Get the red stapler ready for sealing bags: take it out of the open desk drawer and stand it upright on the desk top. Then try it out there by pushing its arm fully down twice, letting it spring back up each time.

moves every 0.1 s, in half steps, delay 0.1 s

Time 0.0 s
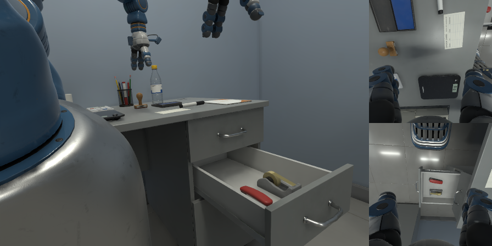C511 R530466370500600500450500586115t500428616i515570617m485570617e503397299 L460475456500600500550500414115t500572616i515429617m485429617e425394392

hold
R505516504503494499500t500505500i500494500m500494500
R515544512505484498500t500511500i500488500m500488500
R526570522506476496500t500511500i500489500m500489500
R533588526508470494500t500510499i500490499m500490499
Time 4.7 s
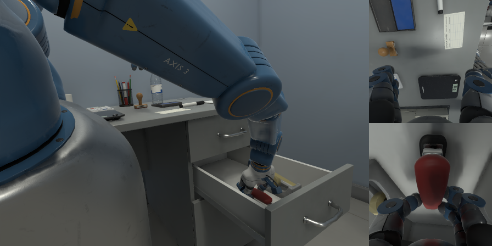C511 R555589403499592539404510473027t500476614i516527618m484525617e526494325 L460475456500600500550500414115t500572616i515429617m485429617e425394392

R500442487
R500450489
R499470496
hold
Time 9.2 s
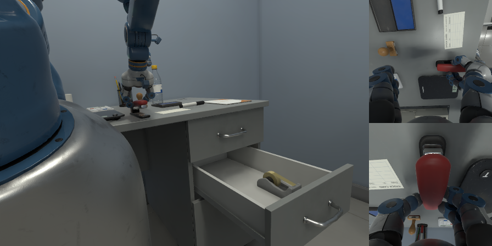C511 R458510429481592535411499454028t500476615i516527618m484525617e494428344 L460475456500600500550500414115t500572616i515429617m485429617e425394392

R500502500i500501500m500501500
R500498500497500497500t500498500i500501500m500502500
R501490498491498495500t500498500i499502499m500503500
R502480494484496490500t500497500i499503499m501504500
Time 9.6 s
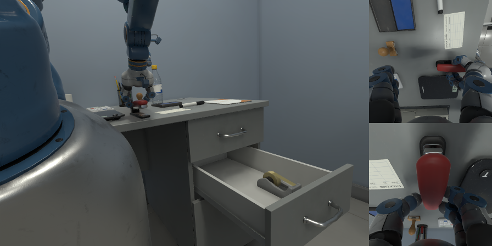C511 R458509428482593532411499454032t500473615i516530618m484527617e493428344 L460475456500600500550500414115t500572616i515429617m485429617e425394392

R509466486481496487500t500493500i499505499m501506500
R512460477479496486500t500494501i500504500
R514466471479496486500t500495501i500502500
R517480470479496488500
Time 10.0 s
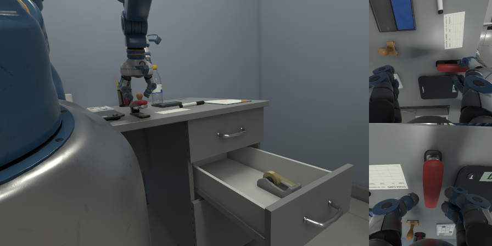C511 R461501424491598517413500451042t500467615i515533617m485532617e489426344 L460475456500600500550500414115t500572616i515429617m485429617e425394392

R511492481486498493500
Rt500499500
Rt500499500
hold
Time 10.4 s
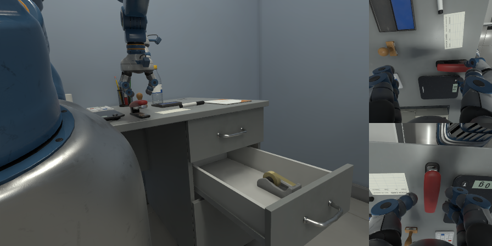C511 R462500422494599510413500450044t500466616i515533617m485532617e488426345 L460475456500600500550500414115t500572616i515429617m485429617e425394392

R506500500
R534504501
R556508503
R542516502
R515522501
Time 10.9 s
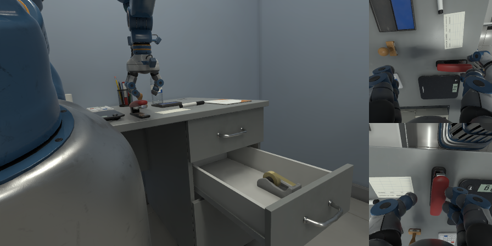C511 R470502422494599511413500450045t500466616i515533617m485533617e492428344 L460475456500600500550500414115t500572616i515429617m485429617e425394392

R500524500
R500524500
R501524498
R500522500
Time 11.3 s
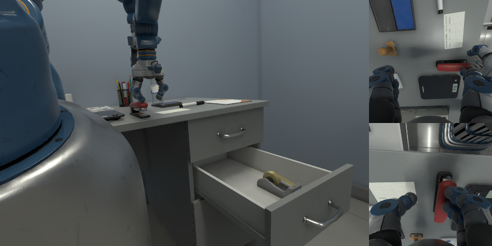C511 R471507422494599510413500450045t500466616i516533617m485532617e493430345 L460475456500600500550500414115t500572616i515429617m485429617e425394392

R500514500i499500500
Rm499501501
R499496502
R499482502i499501501m500502502
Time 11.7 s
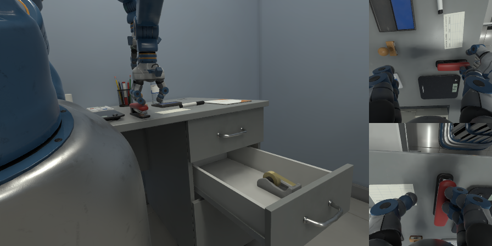C511 R471508422493599510413499450044t500466616i515533617m485532616e493430345 L460475456500600500550500414115t500572616i515429617m485429617e425394392

R500472500
R500470500
R498480499m500499500
R498492499i501500500
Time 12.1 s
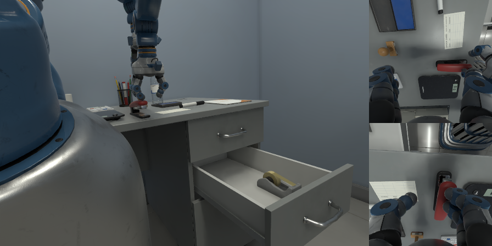C511 R471502422494599510413500450046t500466616i514533618m485534618e492427344 L460475456500600500550500414115t500572616i515429617m485429617e425394392

R500506500m500499499
R500516500
R500524500
R500526500
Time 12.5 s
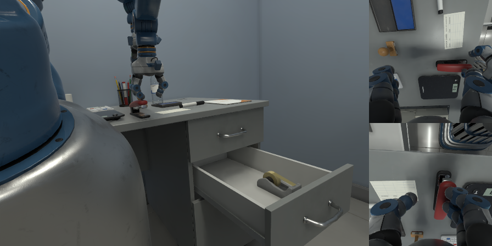C511 R471504422494599510413500450045t500466616i515533617m485533617e492429344 L460475456500600500550500414115t500572616i515429617m485429617e425394392

R500524500
R500520500
R500514500
R500510500m499501501
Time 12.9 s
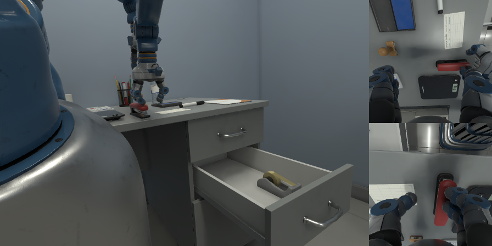C511 R471508422493599511413499450044t500466616i515533617m485532616e493430345 L460475456500600500550500414115t500572616i515429617m485429617e425394392

R500498500
R500482500
R499472502
R498470499
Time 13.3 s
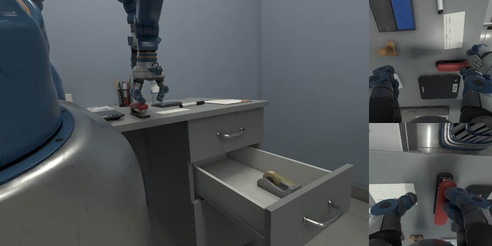C511 R471505422493599510413499450045t500466616i514533617m485533617e492429344 L460475456500600500550500414115t500572616i515429617m485429617e425394392

R498472499
R500476500
R500486500
hold
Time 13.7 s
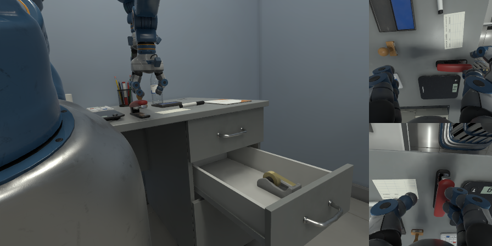C511 R471500422494599510413500450045t500466616i515533617m485533617e492427343 L460475456500600500550500414115t500572616i515429617m485429617e425394392

hold
R503478497t500497500i500503500m500502500
R506456489t500491500i500508500m500508500
R512438479t500486500i500514500m500513500
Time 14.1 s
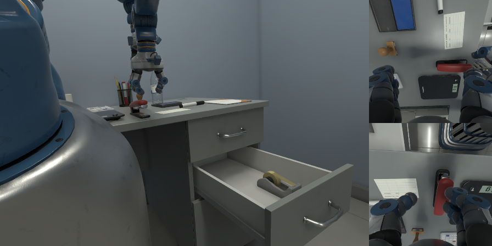C511 R471497421494599511413500450047t500464616i515534618m485534618e492424342 L460475457500600500550500414115t500572616i515429617m485429617e425394392

R517432470t500483500i500517500m500517500
R522440461t500481500i500519500m500519500
R523452457t500481500i500520500m500520500
R520464462t500481499i500520499m500520499
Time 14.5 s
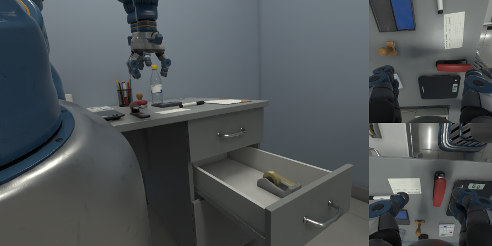C511 R475483414494599511413500450084t500446616i515552618m485552618e496415333 L460475456500600500550500414115t500572616i515429617m485429617e425394392

R515474469t500486499i500515499m500516499
R510486482
Rt500496500
Rt500498500
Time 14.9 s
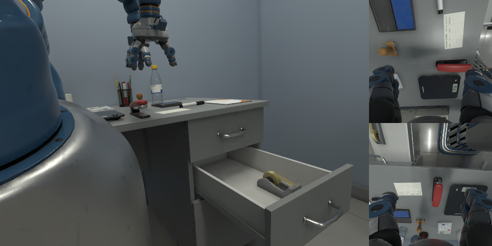C511 R478479409494599511413500450115t500429616i515570617m485570617e498412328 L460475456500600500550500414115t500572616i515429617m485429617e425394392

hold
hold
hold
hold
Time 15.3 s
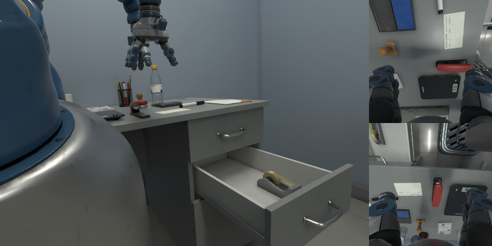C511 R478479409494599511413500450115t500428615i515570617m485571617e498412329 L460475456500600500550500414115t500572616i515429617m485429617e425394392

hold
hold
hold
hold
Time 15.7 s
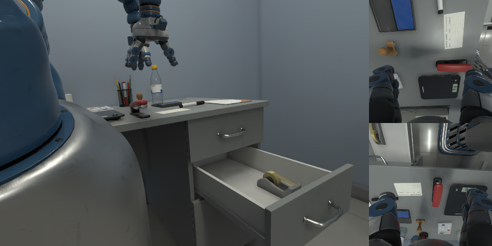C511 R478479409494599511413500450115t500428616i515570617m485571617e498412329 L460475456500600500550500414115t500572616i515429617m485429617e425394392

hold
hold
hold
hold
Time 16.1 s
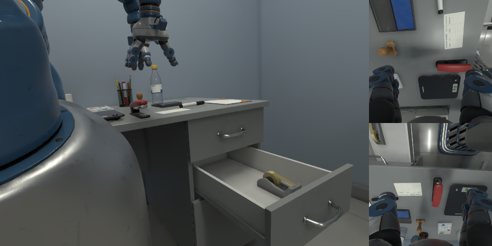C511 R478479409494599511413500450115t500428616i515570617m485571617e498412329 L460475456500600500550500414115t500572616i515429617m485429617e425394392

done
